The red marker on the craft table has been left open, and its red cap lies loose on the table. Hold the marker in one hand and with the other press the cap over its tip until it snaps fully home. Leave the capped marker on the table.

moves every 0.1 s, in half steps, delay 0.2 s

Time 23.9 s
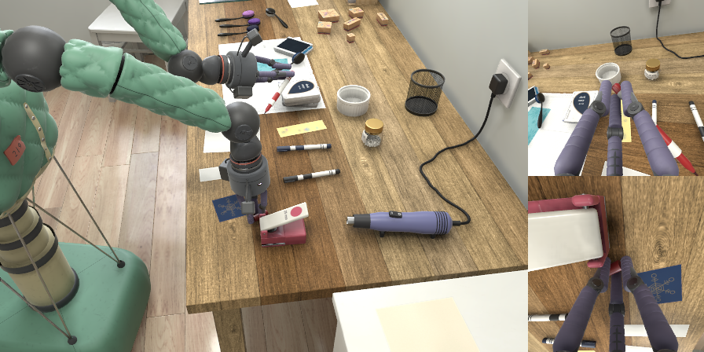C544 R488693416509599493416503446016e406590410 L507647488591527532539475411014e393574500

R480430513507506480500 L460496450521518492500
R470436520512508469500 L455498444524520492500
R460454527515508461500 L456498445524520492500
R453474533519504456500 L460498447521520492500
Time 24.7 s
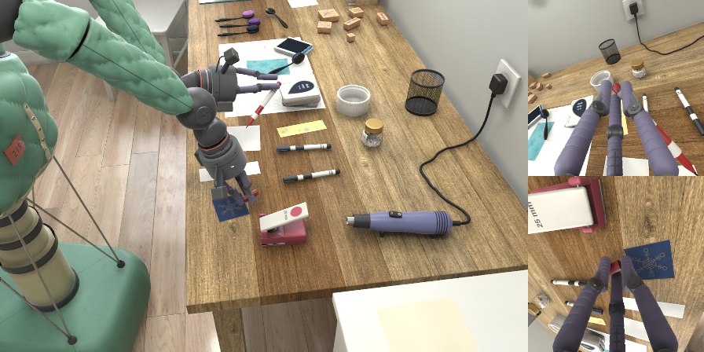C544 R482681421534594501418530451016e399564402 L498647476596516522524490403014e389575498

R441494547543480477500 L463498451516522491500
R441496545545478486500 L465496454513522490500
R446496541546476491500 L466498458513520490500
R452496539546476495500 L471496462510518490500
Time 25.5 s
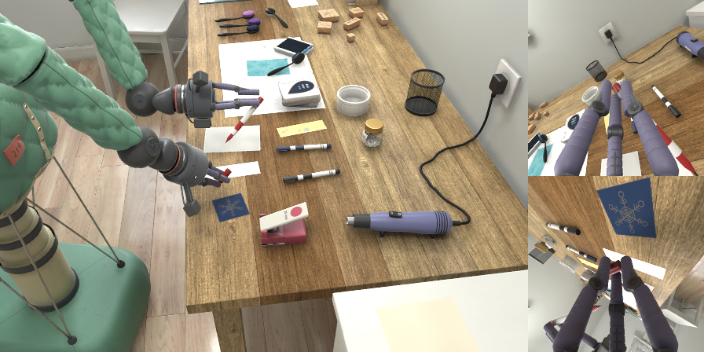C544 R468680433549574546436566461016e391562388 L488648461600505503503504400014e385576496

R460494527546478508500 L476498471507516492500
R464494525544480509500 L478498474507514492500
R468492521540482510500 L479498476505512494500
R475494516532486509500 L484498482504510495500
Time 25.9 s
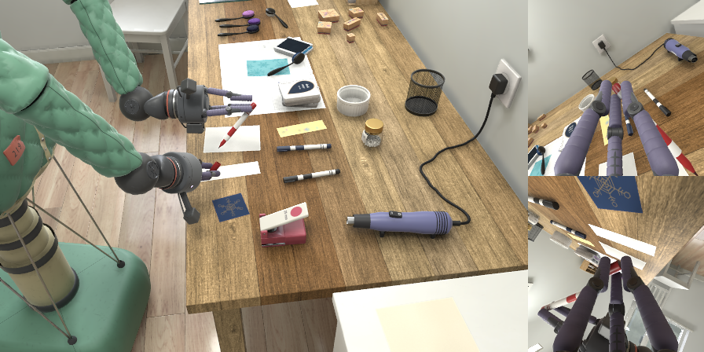C544 R462679437539561569438573471016e393567382 L484648456600501494494509401014e385577496

R481494512524490505500 L488496487
L492496493
L495496496502502499500
L497496500
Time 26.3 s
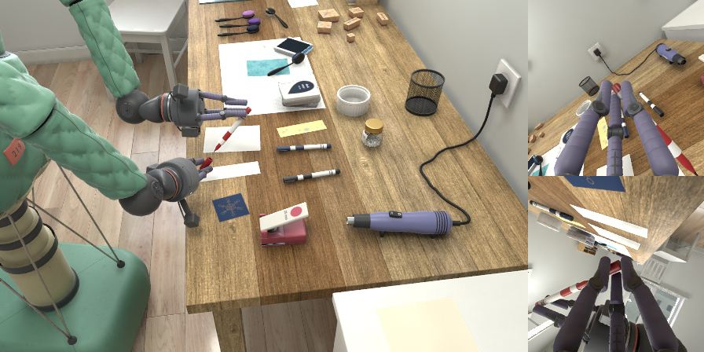C544 R458678440531548582437575479016e394574379 L482648453599498489489511401014e384578496

hold
hold
hold
hold
R500496503 L500496503
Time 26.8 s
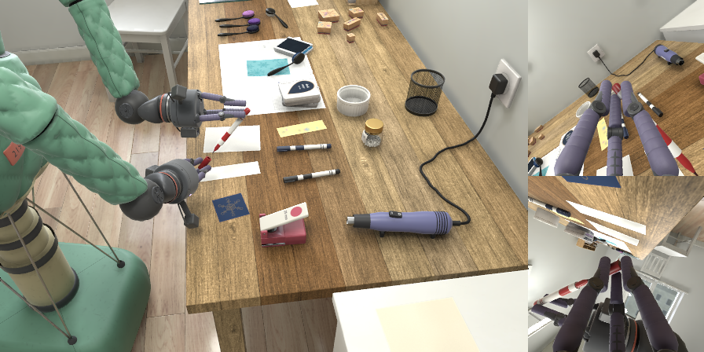C544 R457678441530546584437575481016e394575379 L481648452599498488488512401014e384578496

R501496504
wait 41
R498496504
R499494506500500503500
R503488508
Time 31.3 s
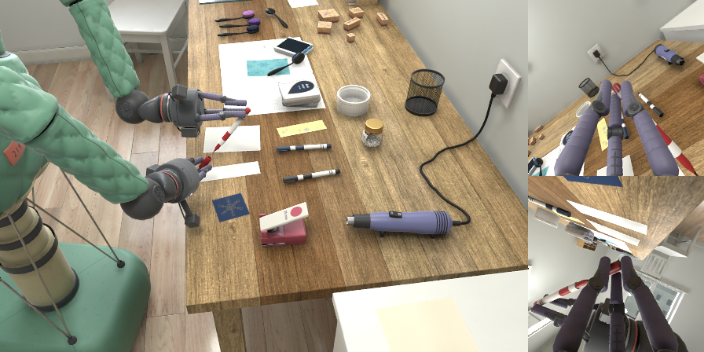C544 R457678441530546584437575481016e394575379 L482648453599498488488512401014e384578496

R510482510
R513476510
R517474510
R519472508
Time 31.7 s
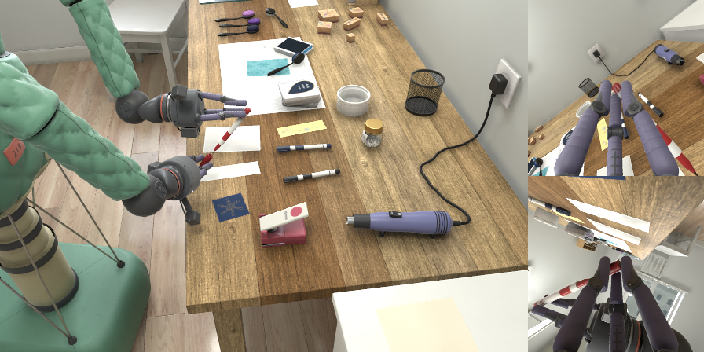C544 R458677442529547584436574481016e394575380 L482648453599498488488512401014e384578496

R519472508
R519474508 L498496501500504507500
R516478508 L500496503502506516500
R510484507 L500494503502510526500
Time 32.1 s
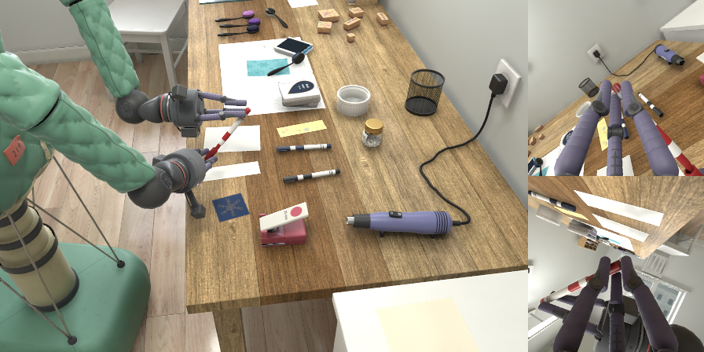C544 R461673443529547584436574481016e395573381 L482648453599498488488512401014e384578496

R505490504 L500494503504514535500
R501492502498500501500 L501494502505518539500
L501494502505518544500
L501492502505518544500
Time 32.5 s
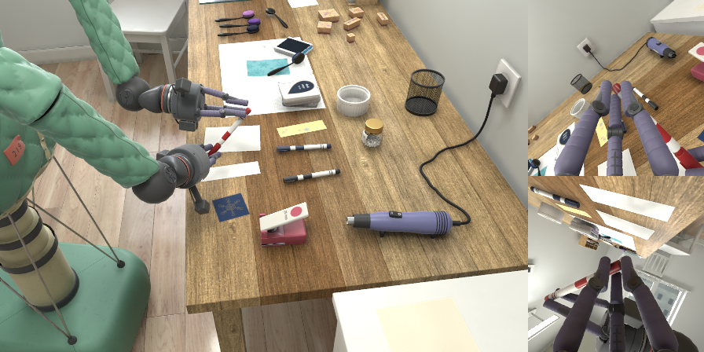C544 R463671444529546584436574481016e395571382 L482648453598511482481512402015e383572499

R498498501500500500500 L501492502507518545500
R498498501 L501494502505520544500
L501494502505520544500
R500496500 L498496501505518544500
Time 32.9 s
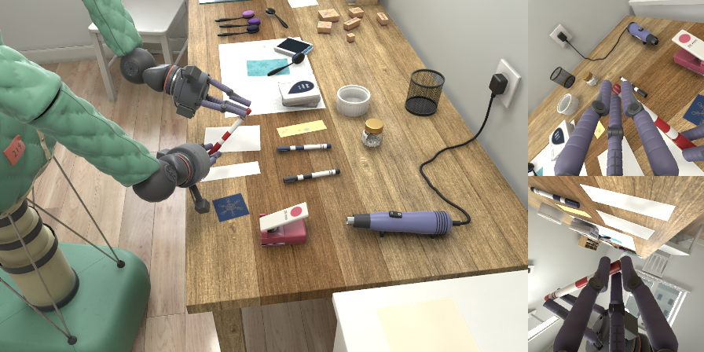C544 R463671444529547583436574480016e395571383 L483647453591533474470509405015e382562504

R503492500 L496498501507518542500
R510484503502502499500 L489506498505514534500
R516476505502502496500 L479516496505512526500
R524470505504504495500 L470528493503508518500
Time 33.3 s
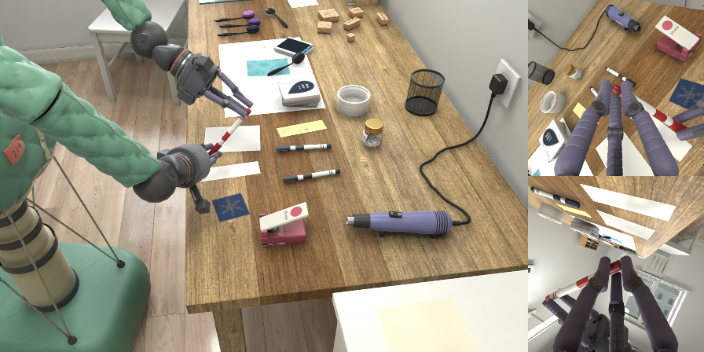C544 R463671444529547584436574481016e395571383 L483647453578553467459504409014e382555507

R531462504505504494500 L462540489502506516500
R532460503 L458546487
R534460502506504491500 L454550485
hold
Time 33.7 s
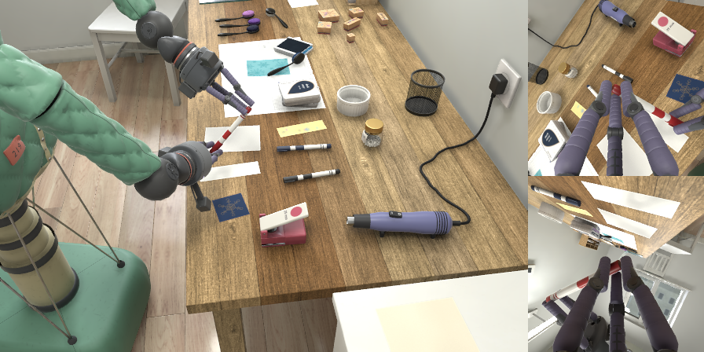C544 R464670445529546584435574481016e395571383 L484646453575557466457503410014e382552508

hold
hold
hold
hold
hold
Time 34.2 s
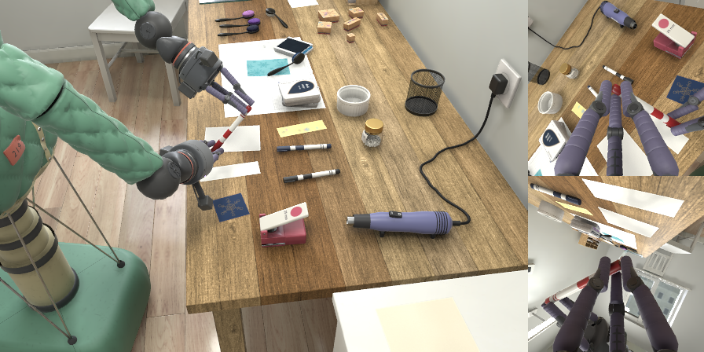C544 R465670445528546584436574481016e396571384 L484645453576556466457503410014e382552508

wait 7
R525466496 L459550489502506516500
R520472497502504493500 L464542492502506513500
R512482499502502496500 L475528494502504509500
R502492499502500499500 L486512498501502504500
R497498500502500499500 L493502500500500503500
R494500499 L498496501500500500500
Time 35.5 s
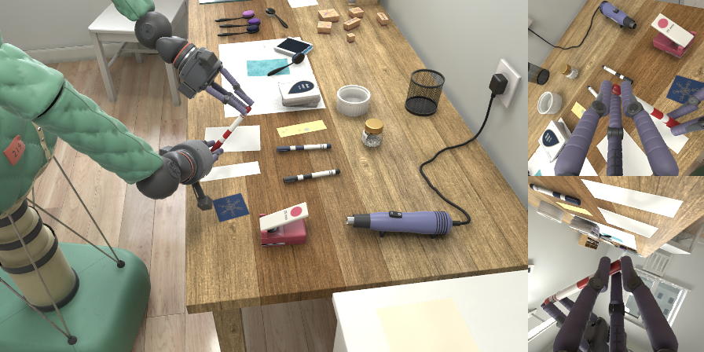C544 R464670445528546584435574481016e396571384 L483646453575556466457503410014e382552508

R496500501500500500500
hold
hold
hold
L501492502
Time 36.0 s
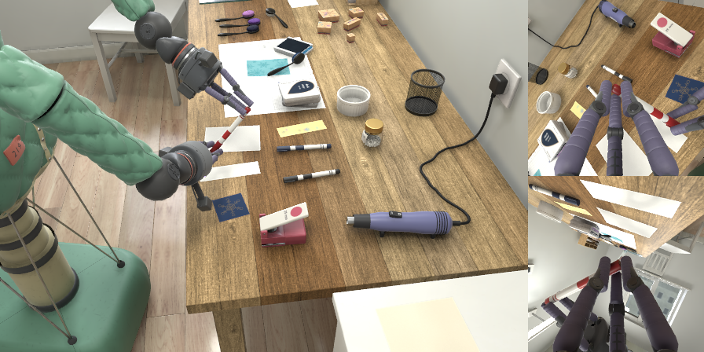C544 R464670445528546584435574481016e396571383 L483646453575557466457503410014e382552508

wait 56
R496500501500500500536
hold
hold
hold
hold
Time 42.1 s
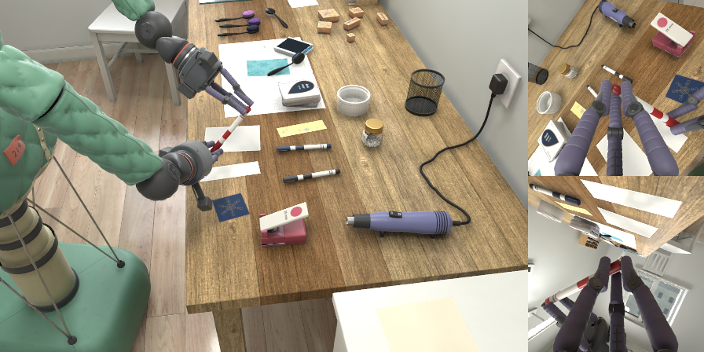C544 R464670445528546584436574481018e396572383 L483646453575557466457503410014e382552508

hold
R497496500
R491498492 L502492503
R480500480 L511484504500498500500
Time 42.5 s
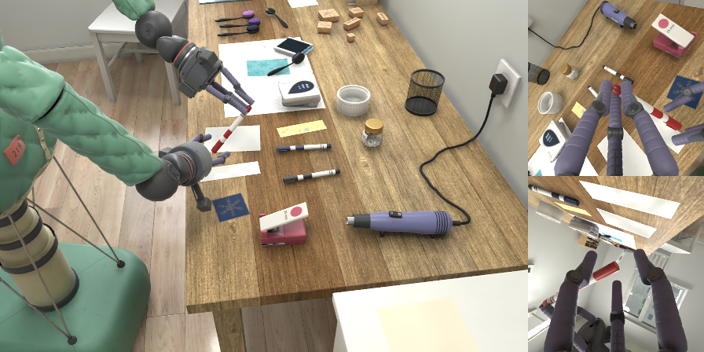C544 R464671445528546584435574481052e396572383 L484645453575556466457503410014e382552508

R469502466 L523486508504492499500
R459504453 L533494510510484500500
R453506445 L538510511515478504500
R449508443 L542528516522470506500
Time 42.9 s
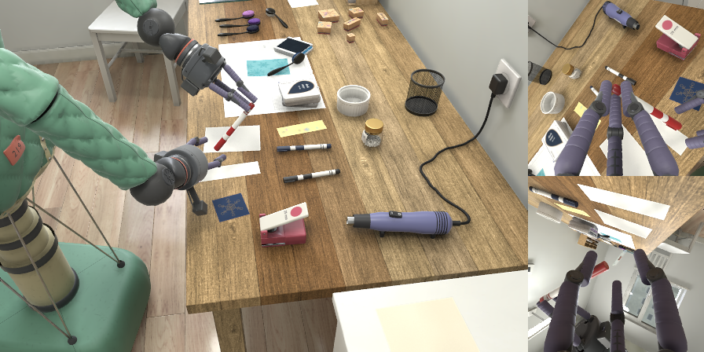C544 R461671442528546584436574481052e395571381 L486644454576556468459504409014e382552508

R451506445 L543546517526464511500
R460504457 L544560519529460518500
R473500470 L546570521531462524500
R484500485 L551580521530466530500
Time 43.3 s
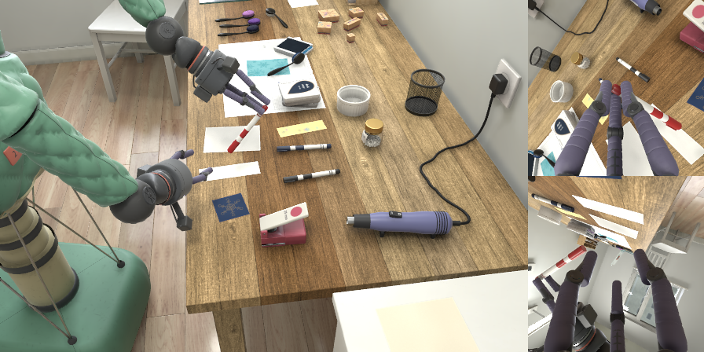C544 R454673433528546584435574481052e391570375 L493648456578561486473513405014e390552503

L558592521527472532500e575596436
L567604522519480528500e566624448
L574612522513486520500
L571616521
